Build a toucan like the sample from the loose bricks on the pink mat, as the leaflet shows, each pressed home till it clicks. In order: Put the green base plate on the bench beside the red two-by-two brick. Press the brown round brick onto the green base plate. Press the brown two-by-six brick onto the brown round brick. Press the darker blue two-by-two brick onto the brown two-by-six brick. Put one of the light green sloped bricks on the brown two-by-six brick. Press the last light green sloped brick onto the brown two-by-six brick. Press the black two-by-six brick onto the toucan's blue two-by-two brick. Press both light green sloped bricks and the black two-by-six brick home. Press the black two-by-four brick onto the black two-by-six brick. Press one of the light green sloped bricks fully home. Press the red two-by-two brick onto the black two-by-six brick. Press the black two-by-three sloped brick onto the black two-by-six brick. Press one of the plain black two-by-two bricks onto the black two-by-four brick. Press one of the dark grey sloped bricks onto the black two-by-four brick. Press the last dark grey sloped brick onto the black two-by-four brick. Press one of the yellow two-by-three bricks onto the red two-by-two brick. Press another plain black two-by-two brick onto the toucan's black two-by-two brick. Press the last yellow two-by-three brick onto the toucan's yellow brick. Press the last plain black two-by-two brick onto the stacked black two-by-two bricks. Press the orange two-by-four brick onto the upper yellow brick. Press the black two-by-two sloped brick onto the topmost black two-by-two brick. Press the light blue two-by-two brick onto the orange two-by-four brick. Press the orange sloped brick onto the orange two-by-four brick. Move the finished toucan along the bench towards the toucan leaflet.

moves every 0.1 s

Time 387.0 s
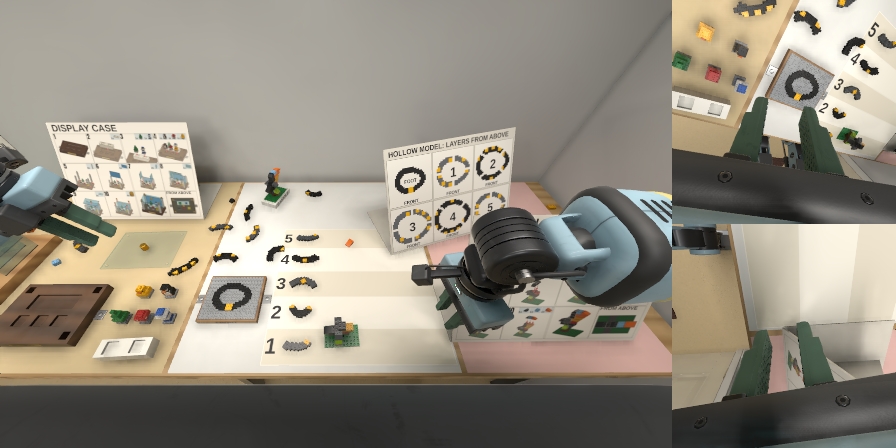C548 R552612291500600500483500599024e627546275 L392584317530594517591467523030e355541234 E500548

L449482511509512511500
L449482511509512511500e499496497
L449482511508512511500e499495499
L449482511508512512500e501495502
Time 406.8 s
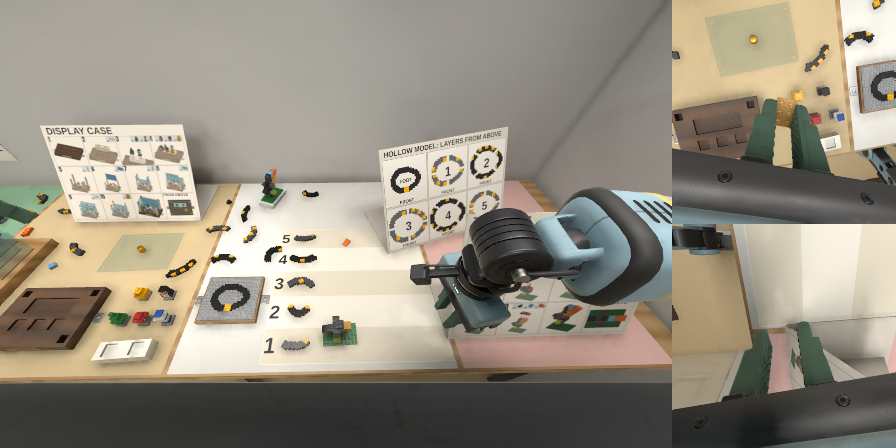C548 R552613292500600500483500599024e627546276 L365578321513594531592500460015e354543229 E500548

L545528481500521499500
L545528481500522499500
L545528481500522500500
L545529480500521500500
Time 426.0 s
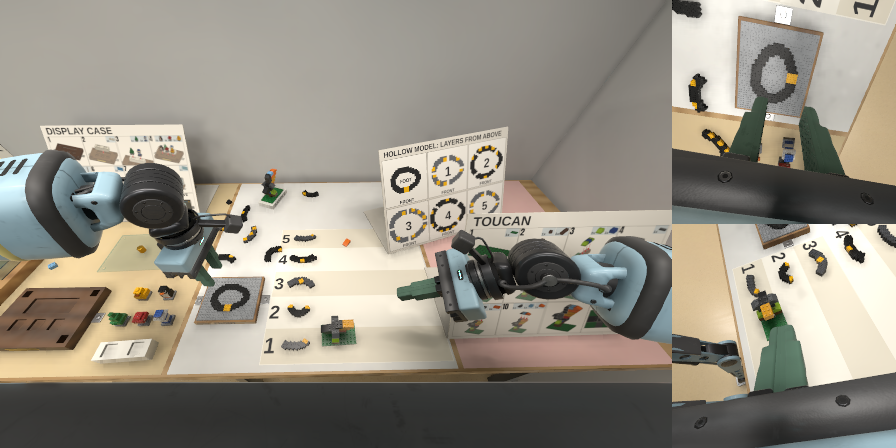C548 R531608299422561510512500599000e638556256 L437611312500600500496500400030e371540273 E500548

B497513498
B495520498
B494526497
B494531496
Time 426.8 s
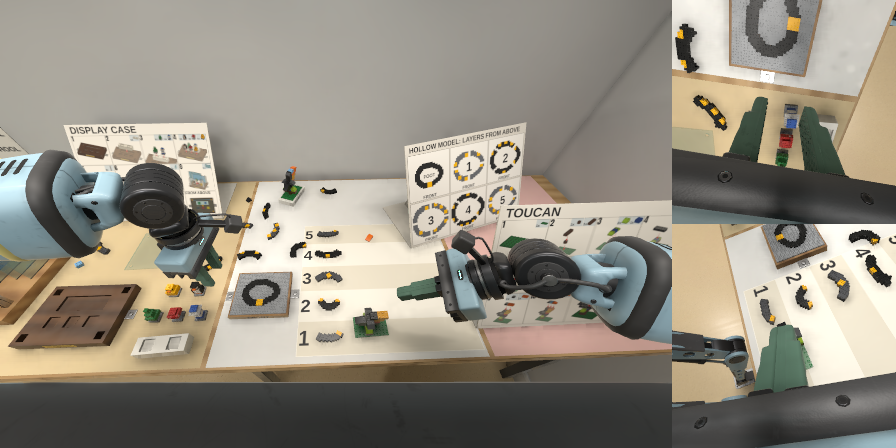C548 R531608299422561510512500599000e638556256 L437611312500600500496500400030e372540273 E500548

B495526497
B496521497
B497515498
B498508499
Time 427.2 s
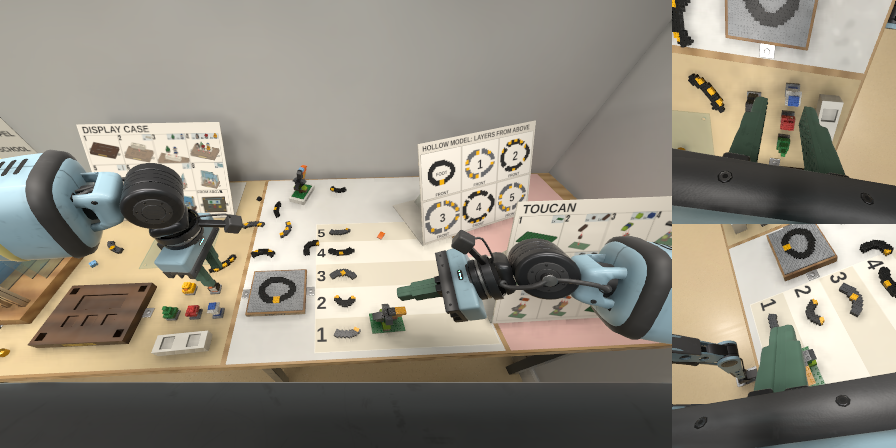C548 R531608299422561510512500599000e639556256 L437611312500600500496500400030e372540273 E500548

L501500500 B499503500
B499506499
B499513498
B498521498
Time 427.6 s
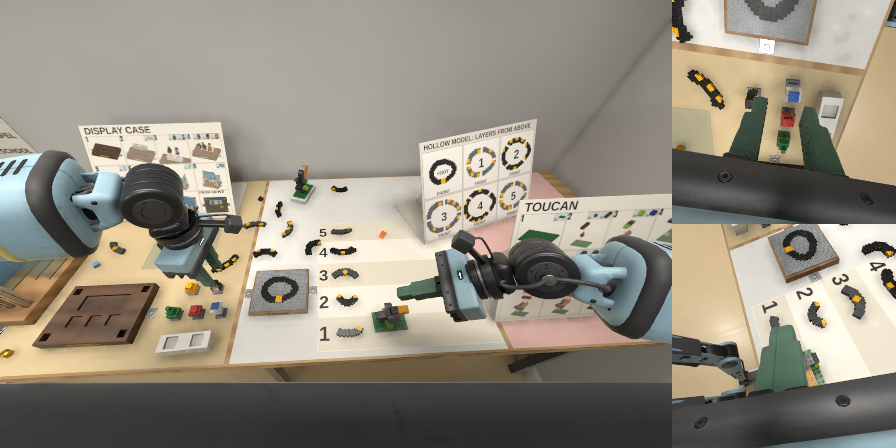C548 R531608299421561510512500599000e637556256 L436610311499600500496500400030e370540272 E500548

B498527497
B497531496
B497533496
B497534496
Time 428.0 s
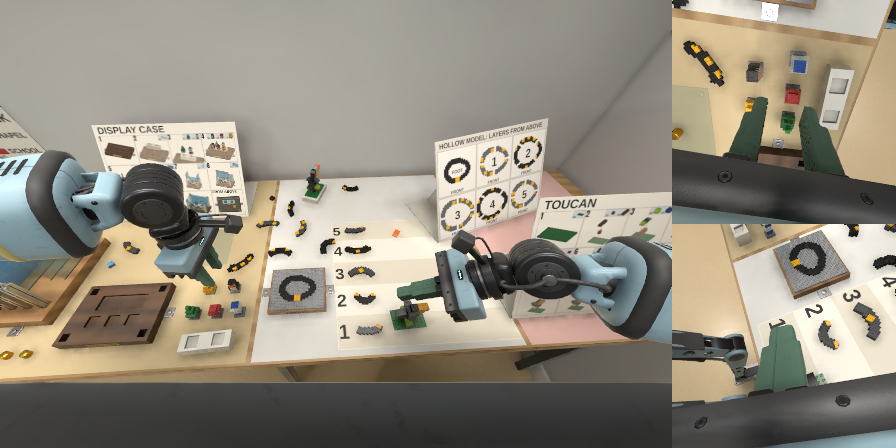C548 R531608299422561510512500599000e638556256 L437611312500600500496500400030e371540273 E500548

B498533496
B498530496
B498525497
B498520498
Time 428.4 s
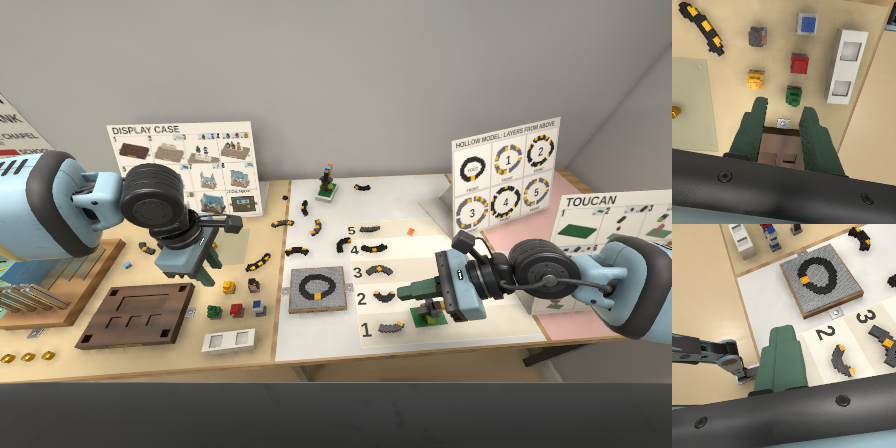C548 R531608299422561510512500599000e639556256 L437611312500600500496500400030e372540273 E500548

B498514498
B499507499
B500504499
B501507499
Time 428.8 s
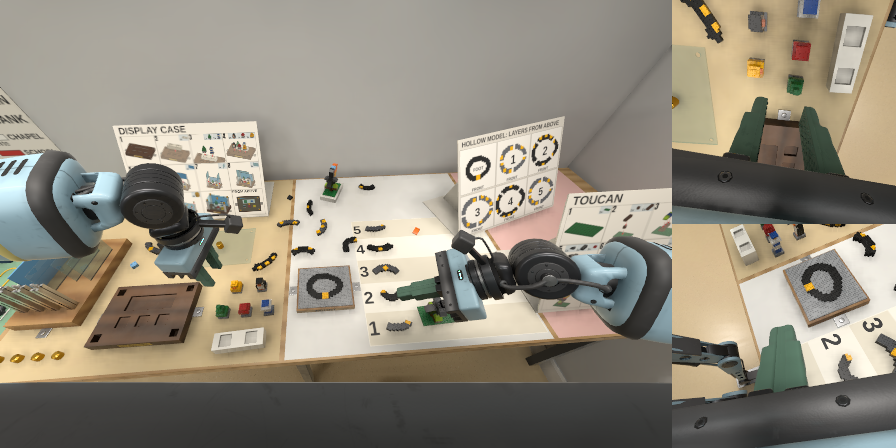C548 R531608299422561510512500599000e638556256 L437611312500600500496500400030e372541273 E500548

B502514498
B503521498
B503527497
B503531496
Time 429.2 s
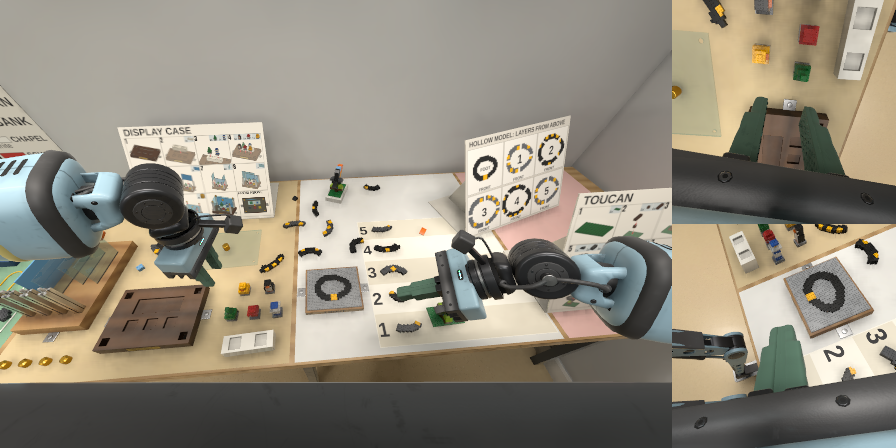C548 R531608299422561510512500599000e638556256 L437611312500600500496500400030e372540273 E500548

B504534496
B504534496
B504533496
B503530497
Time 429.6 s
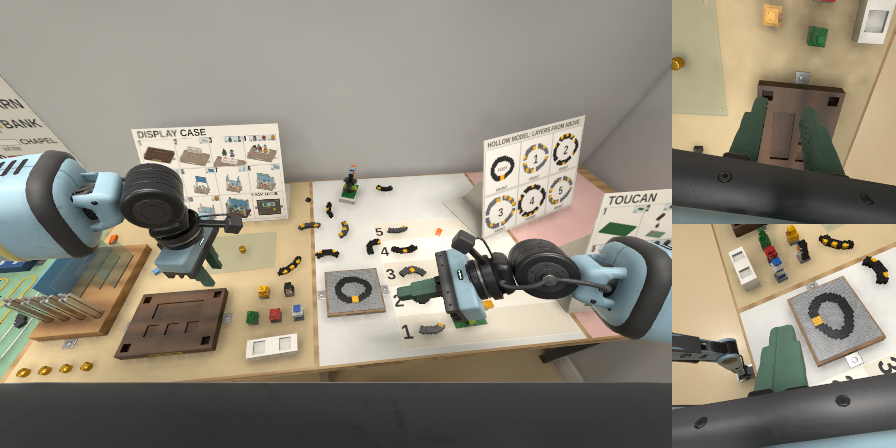C548 R531608299422561510512500599000e639556256 L437611312500600500496500400030e372540273 E500548

B503526497
B502520497
B502514498
B501507499
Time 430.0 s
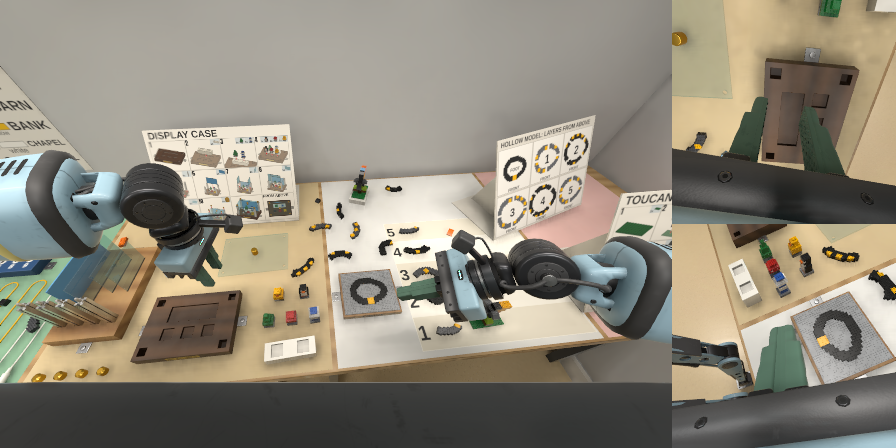C548 R531608299422561510512500599000e639556256 L437611312500600500496500400030e372540273 E500548

B501504500
B501507499
B503513499
B505521498
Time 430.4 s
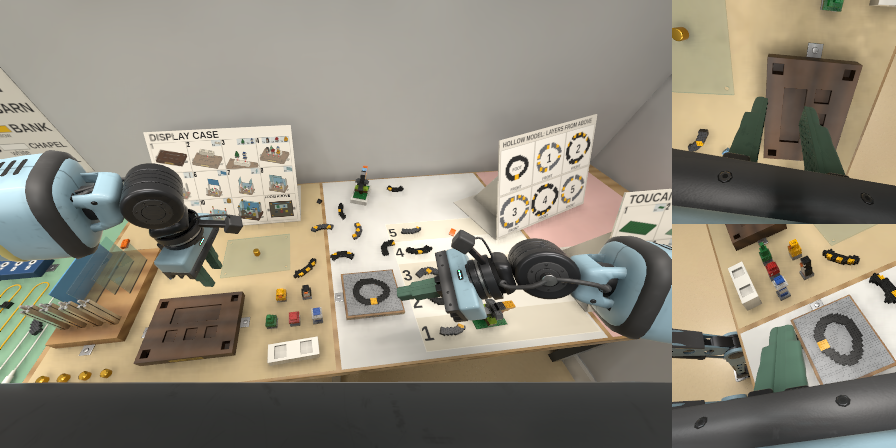C548 R531608300421561510512500599000e637556256 L436610312500600500496500400030e371541273 E500548

B507527497
B508531496
B508533496
B508533496
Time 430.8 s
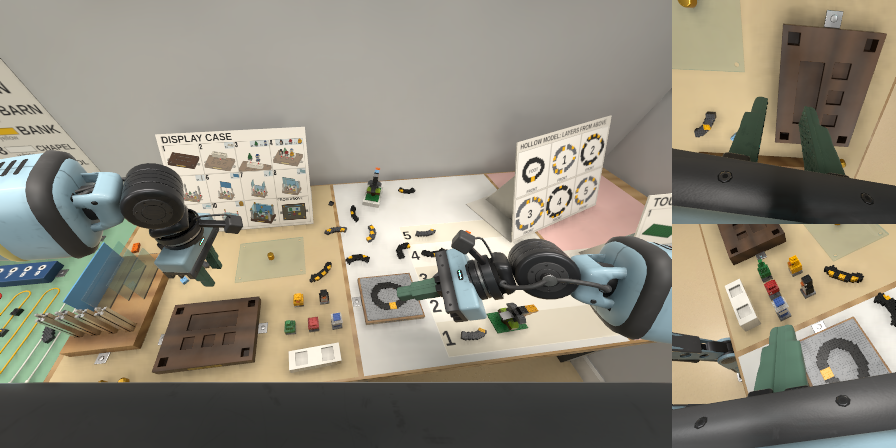C548 R531608299422561510512500599000e638556256 L437611312500600500496500400030e371540273 E500548

B508533496
B507531496
B506527497
B505521498
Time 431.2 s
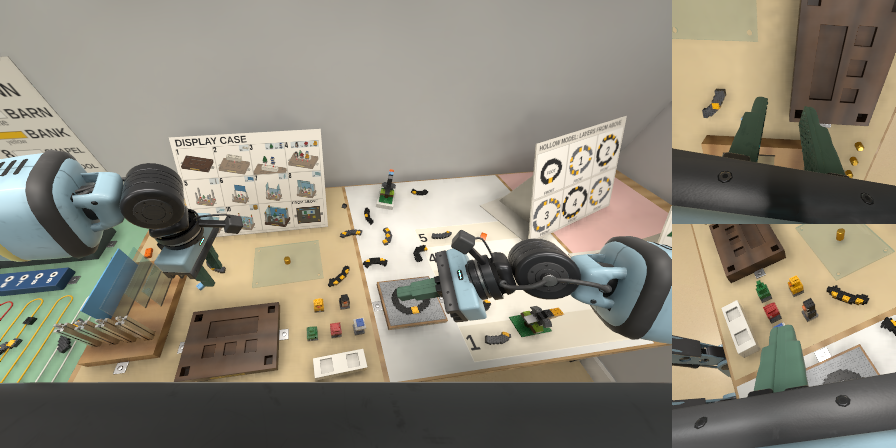C548 R531608299422561510512500599000e639556256 L437611312500600500496500400030e372540272 E500548

B504515498
B502508499
hold
hold
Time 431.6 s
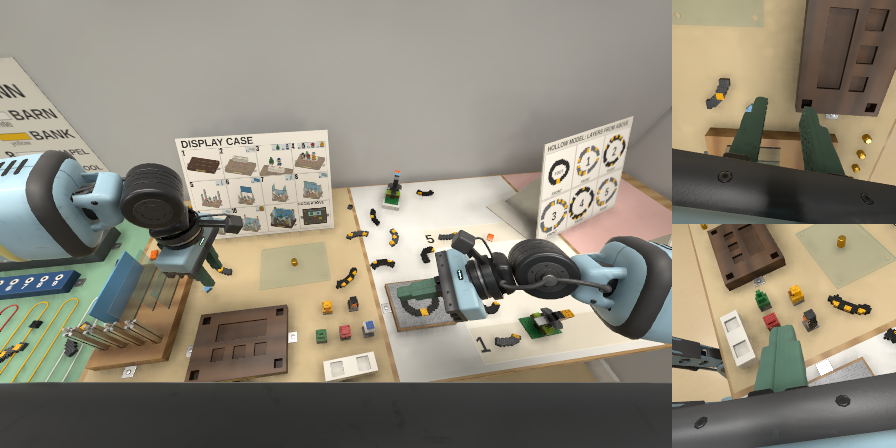C548 R531608299422561510512500599000e639556256 L437611312500600500496500400030e372540272 E500548

hold
hold
hold
R498500512 L491488499
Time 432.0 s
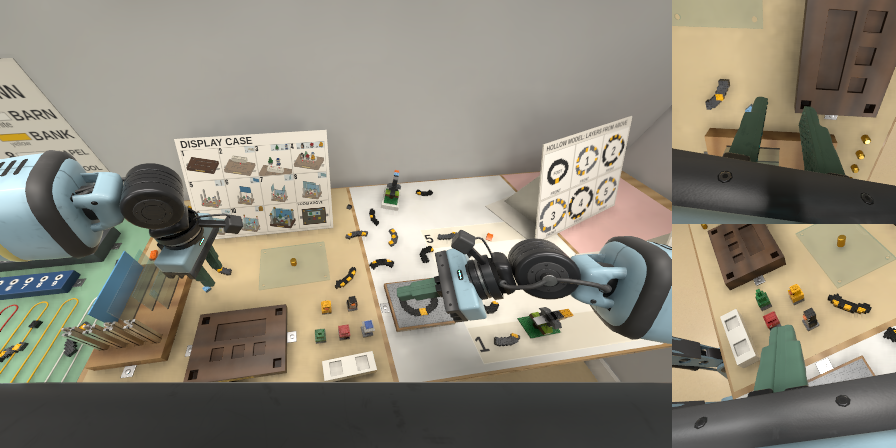C548 R531608299422561510512500599000e638556256 L437611312500600500496500400030e372540273 E500548

R496500525 L480476498
R494500537 L465477496
R492500544 L453485495
R492500546 L446492495
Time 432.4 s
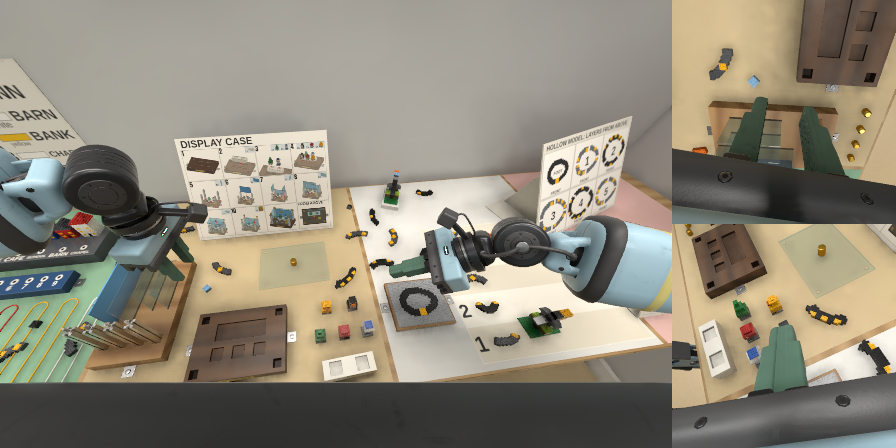C548 R529608314422561510512500599000e633559265 L423602310500600500496500400030e364539260 E500548

R492500546 L444496495
R493501545e478503527 L444499494
R493501543 L445500494
R494499535 L445500494
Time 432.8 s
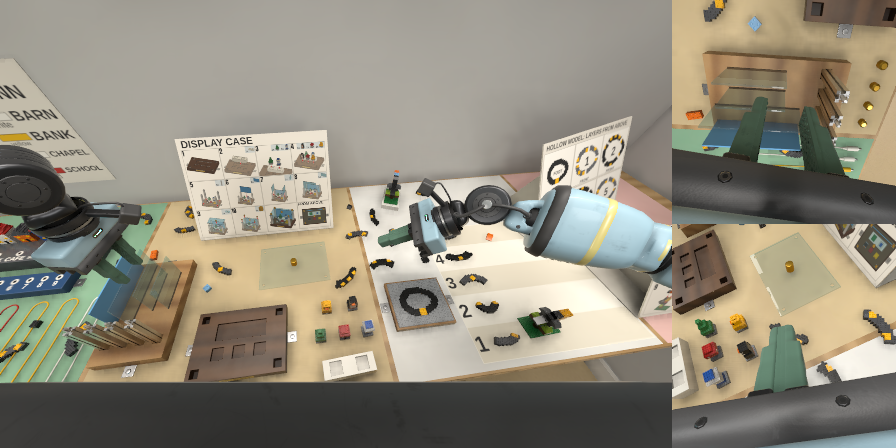C548 R526608334421561509512500599000e624561277 L399601308500600500496500400030e357543243 E500548

R496500523 L444501494
R499500511 L445500494
L445500494
R500500501 L445500494
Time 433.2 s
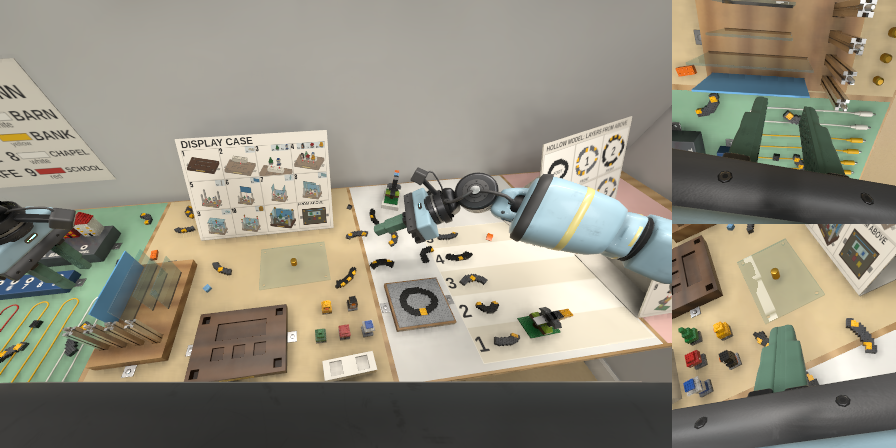C548 R525608340422561510512500599000e620562280 L374601306500600500496500400030e354545231 E500548

L445500495499500500500
L445500495
L445500495
L445501494
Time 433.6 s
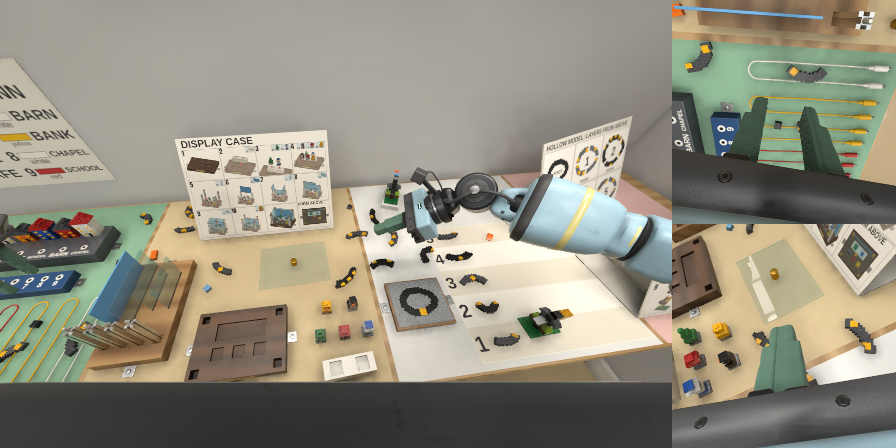C548 R525608340422561510512500599000e620562280 L350601303501600499496499400030e354545226 E500548

L445503495
L446510495
R500500500 L449517496
L459530497
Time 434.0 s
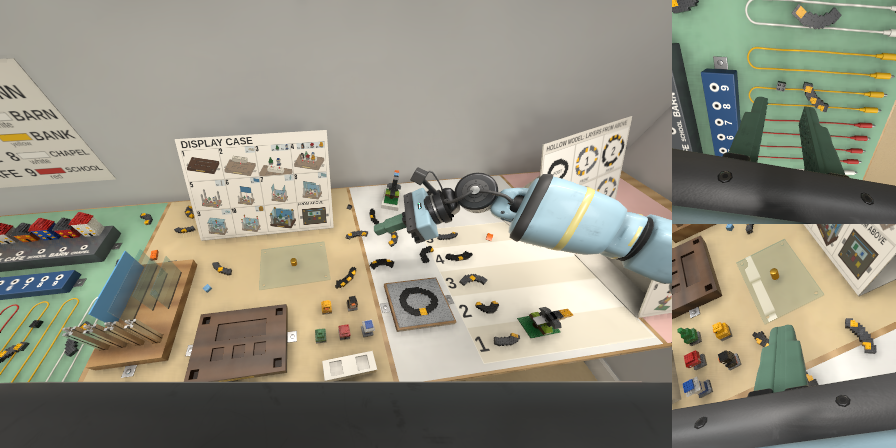C548 R525608340422561510512500599000e620562280 L329604301501600500496500400030e354546229 E500548

L471542498
L485550499
L495552500e502505515
L500544501e503503515
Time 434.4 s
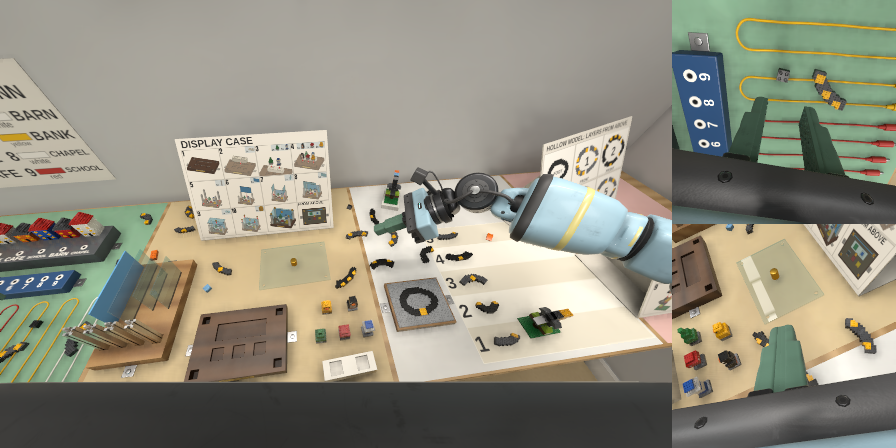C548 R525608340422561510512500599000e620562280 L319625300501600499496499400030e355548236 E500548

L500531502
L501517500
hold
L500500500
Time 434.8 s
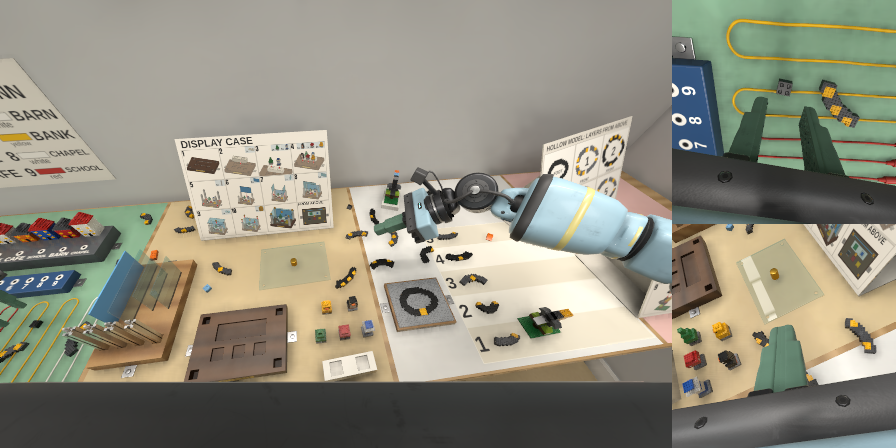C548 R525608340422561510512500599000e620562280 L319634300500600499496499400030e356549239 E500548

hold
L500501501500500500491
L501507500
L501513500
